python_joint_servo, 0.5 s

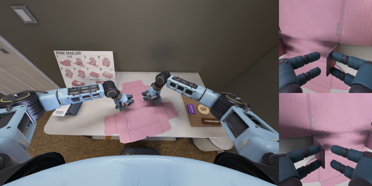R joints 56 30 -74 83 75 -73 -57, 482 -70 42, -6 29 -96, -25 92 29, 20, tips 19 -18 109, 19 18 109, -19 18 109, -19 -18 109. L joints 65 44 -93 105 69 -58 -11, 439 91 42, 10 -28 -95, -25 92 -30, 20, tips 19 19 109, 19 -18 109, -19 -17 108, -19 18 109. Torso joints 697. Base. Head 0 55. Camera 126 0 636, 57 0 -82, 0 -100 0
right.servo_j([0.973, 0.524, -1.299, 1.449, 1.305, -1.275, -0.997])
right.gripper.move(0.020)
right.move_thumb(0.019, -0.018, 0.109)
right.move_index(0.019, 0.018, 0.109)
right.move_middle(-0.019, 0.018, 0.109)
right.move_ring(-0.019, -0.018, 0.109)
left.servo_j([1.131, 0.764, -1.626, 1.829, 1.199, -1.010, -0.195])
left.gripper.move(0.020)
left.move_thumb(0.019, 0.019, 0.109)
left.move_index(0.019, -0.018, 0.109)
left.move_middle(-0.019, -0.017, 0.108)
left.move_ring(-0.019, 0.018, 0.109)
torso.move(0.697)
base.move(0.000, 0.000, 0.000)
head.move(0.000, 0.962)

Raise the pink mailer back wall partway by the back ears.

right.servo_j([1.047, 0.478, -1.446, 1.477, 1.069, -1.357, -0.817])
right.gripper.move(0.013)
right.move_thumb(0.019, -0.013, 0.109)
right.move_index(0.019, 0.014, 0.109)
right.move_middle(-0.019, 0.014, 0.109)
right.move_ring(-0.019, -0.013, 0.109)
left.servo_j([1.192, 0.631, -1.708, 1.764, 1.108, -1.279, -0.076])
left.gripper.move(0.013)
left.move_thumb(0.019, 0.013, 0.109)
left.move_index(0.019, -0.014, 0.109)
left.move_middle(-0.019, -0.013, 0.110)
left.move_ring(-0.019, 0.013, 0.109)
head.move(-0.003, 0.961)
